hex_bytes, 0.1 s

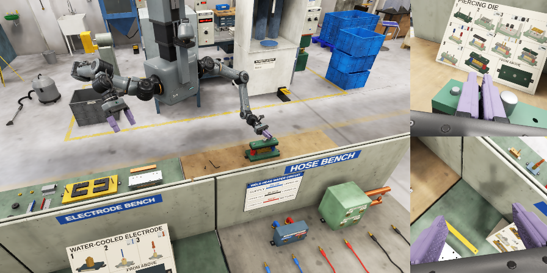R -388 628 885, 40 81 -43, -41 -26 -87, 94. L 430 1069 1325, 49 11 -86, -87 1 -49, 9. Base. Camera 2072, -2 62 78, 100 3 0

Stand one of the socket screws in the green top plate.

8008008008008008000007CA7FD7FE800800800FEE800800800
